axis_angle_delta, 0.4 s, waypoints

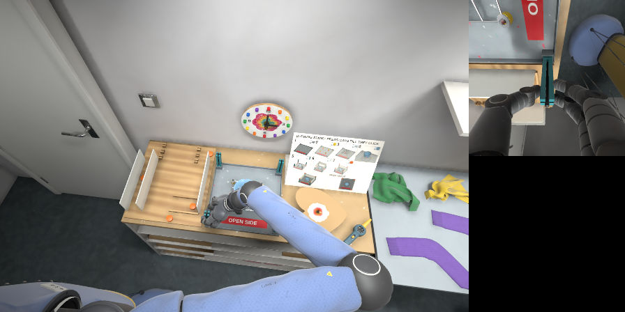R 535 -330 135, 1 55 -83, -100 6 3, 17, tips 0 -20 176, 15 20 178, -15 20 178. Base. Camera 131 -499 1312, 52 6 -85, 11 -99 0

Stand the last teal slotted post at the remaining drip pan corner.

position: 0.1 0.0 -1.1; gripper: 0.3; thumb: 0.0 2.2 -0.9; index: 0.0 -1.8 -0.7; middle: 0.0 -1.8 -0.7
base: 0.0 0.0 0.0
